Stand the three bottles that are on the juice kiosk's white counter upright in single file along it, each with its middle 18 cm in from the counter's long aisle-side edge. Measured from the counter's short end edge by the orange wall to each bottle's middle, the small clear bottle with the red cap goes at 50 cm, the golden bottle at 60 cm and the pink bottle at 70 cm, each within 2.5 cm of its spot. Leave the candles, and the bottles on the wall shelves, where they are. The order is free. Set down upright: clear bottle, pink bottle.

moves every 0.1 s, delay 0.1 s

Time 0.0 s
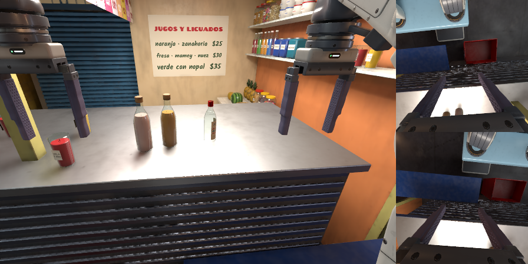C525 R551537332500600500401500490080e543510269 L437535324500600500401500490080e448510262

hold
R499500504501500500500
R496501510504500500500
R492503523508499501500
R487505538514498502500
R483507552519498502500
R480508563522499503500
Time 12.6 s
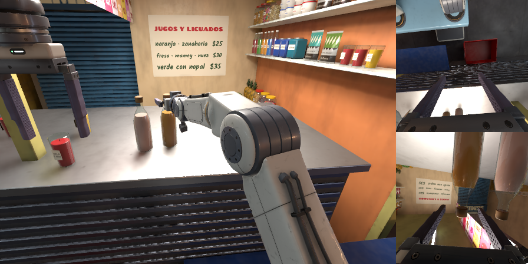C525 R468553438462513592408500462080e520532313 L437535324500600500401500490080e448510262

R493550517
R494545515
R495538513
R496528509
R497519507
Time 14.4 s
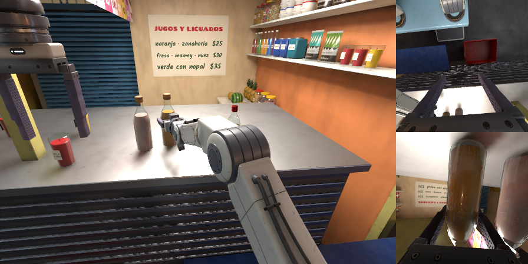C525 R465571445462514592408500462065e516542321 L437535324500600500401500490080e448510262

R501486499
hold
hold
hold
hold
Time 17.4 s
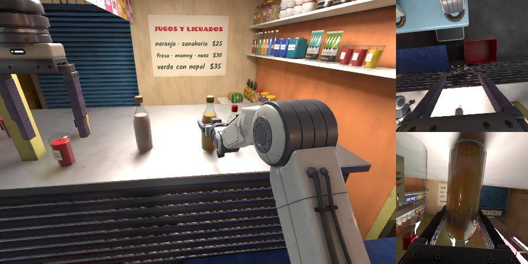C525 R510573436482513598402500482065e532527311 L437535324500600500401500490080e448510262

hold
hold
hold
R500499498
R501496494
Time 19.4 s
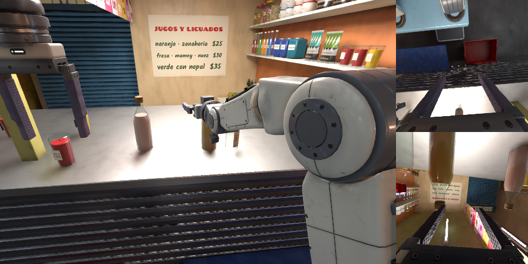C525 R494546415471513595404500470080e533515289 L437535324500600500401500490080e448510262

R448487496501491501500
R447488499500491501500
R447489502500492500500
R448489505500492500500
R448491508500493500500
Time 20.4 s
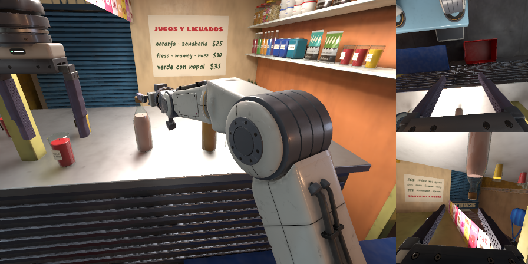C525 R453539420452512587413500451080e519523301 L437535324500600500401500490080e448510262

R470500512500497501500
R481502509
hold
hold
R498500501
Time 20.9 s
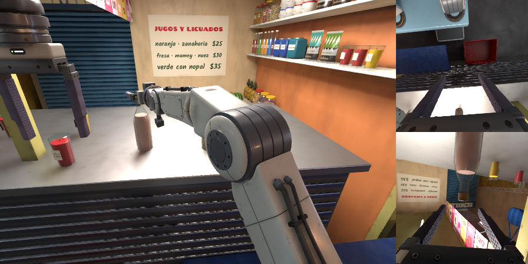C525 R445540424450512586414499449080e515528306 L437535324500600500401500490080e448510262

hold
hold
R499505501
R498511503
R495524507
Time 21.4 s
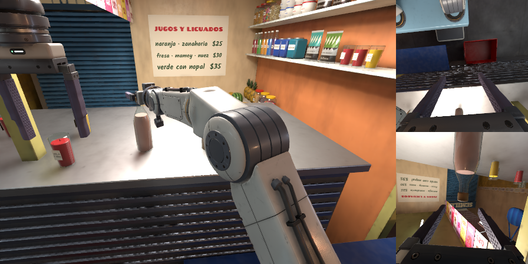C525 R445541424449512586414499449080e514529307 L437535324500600500401500490080e448510262

R493535511
R491545514
R490549516
R490551516
R491550516
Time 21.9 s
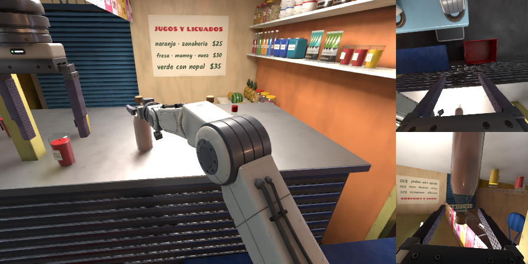C525 R442557430449512586414499449080e511536313 L437535324500600500401500490080e448510262

R492545514
R493538512
R495528509
R496519506
hold
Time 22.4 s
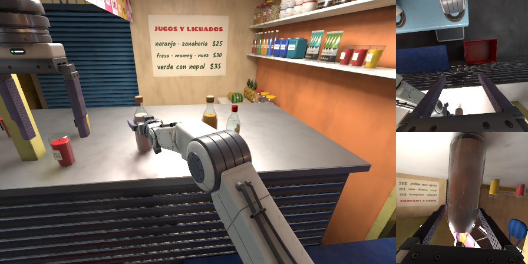C525 R439571434449512586414499449080e507545319 L437535324500600500401500490080e448510262

R499505501
hold
R500501500500500499460
R500500500500500499460
R501500500500500500460
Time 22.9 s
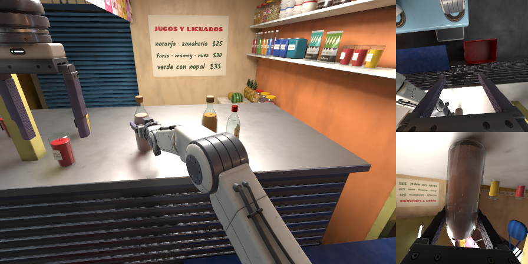C525 R439573435449512585414500449062e507545319 L437535324500600500401500490080e448510262

R501500500500500500490
R500499500500500500490
R500495500500500500490
R500489500
R500483500
R501477500
R501479499
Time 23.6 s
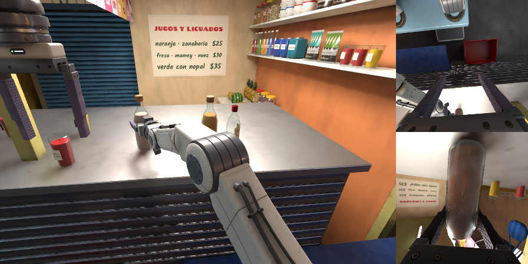C525 R439570435449512585414500449062e507545319 L438535324500600500401500490080e448510262

R501486499
hold
hold
hold
hold
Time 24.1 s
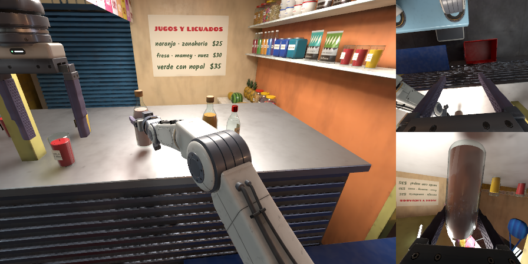C525 R439567435449512585414500449062e508544318 L437535324500600500401500490080e448510262

R504498500
R509499499500501500500
R521500499500503500500
R532500499500504500500
R544499499500506500500
R553498499500507500500
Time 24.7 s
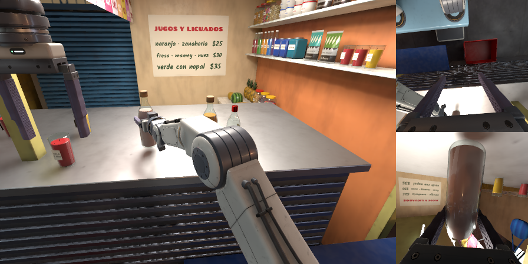C525 R447567434453512587412500452062e511540317 L437535324500600500401500490080e448510262

R557498498500507500500
R560498498500508500500
R560499498500508500500
R559499498500508500500
R553501498500508500500
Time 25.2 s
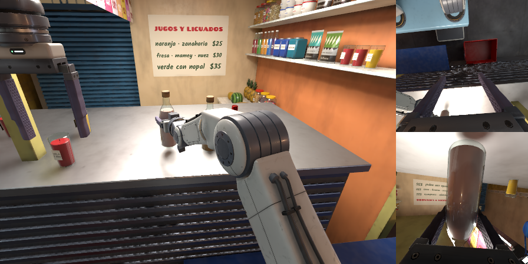C525 R470567434462512592408500462062e520531312 L437535324500600500401500490080e448510262

R545504499500507500500
R532510499
R522514499500503500500
R513514499
R507511499
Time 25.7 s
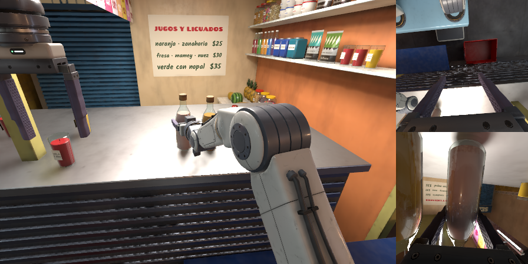C525 R483571433468512594405500468062e524530312 L437535324500600500401500490080e448510262

hold
hold
R500501500
hold
hold
R500499500
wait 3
R500500500500500500518
hold
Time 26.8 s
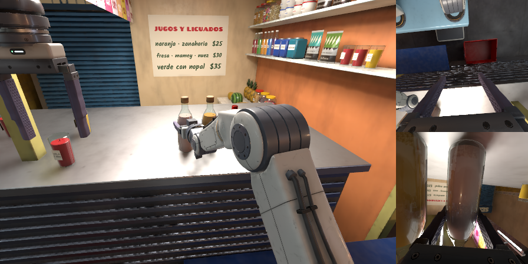C525 R484573433468512594405500468062e524530312 L437535324500600500401500490080e448510262

hold
hold
R500501499
R502499495
R503497489
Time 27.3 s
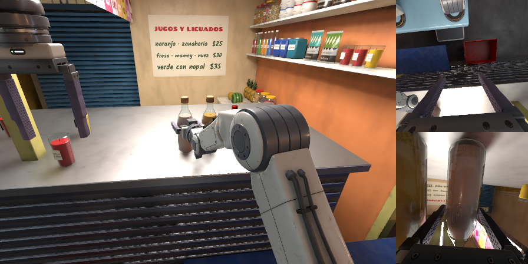C525 R484573433468512594405500468080e525530312 L437536324500600500401500490080e448510262

R507492477
R512486464
R516479451
R520475442
R520474441
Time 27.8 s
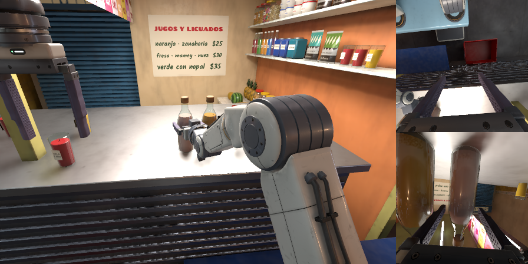C525 R488568421468511594405500468080e529521300 L437535324500600500401500490080e448510262

R519477445
R515482456
R511487469
R506492482
R503496491
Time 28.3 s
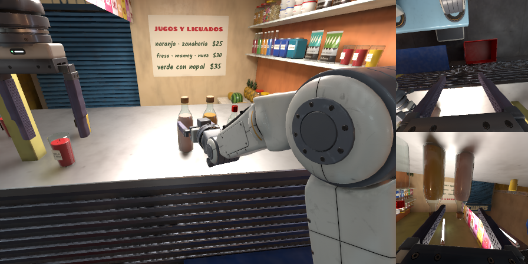C525 R494560403468511594405500468080e534513284 L437535324500600500401500490080e448510262

hold
hold
hold
hold
hold
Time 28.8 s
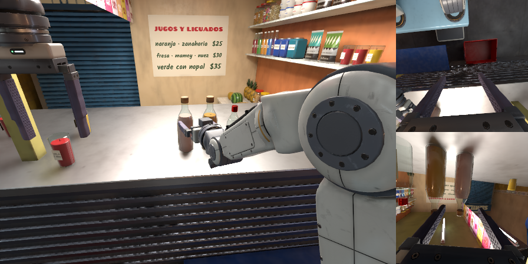C525 R495560401468512594405500468080e534513283 L437535324500600500401500490080e448510262

hold
hold
hold
hold
hold
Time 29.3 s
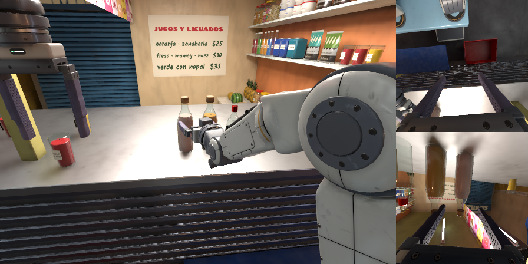C525 R495560401468512594405500468080e534513283 L437535324500600500401500490080e448510262

done
